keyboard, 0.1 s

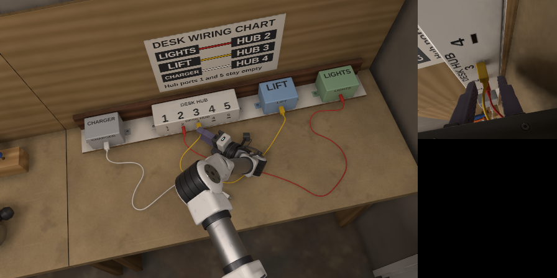R -95 1133 593, -78 16 61, 12 99 -10, 31. Base. Camera 1180, -6 89 45, 100 6 0

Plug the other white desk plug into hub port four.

> d9 r5 s1
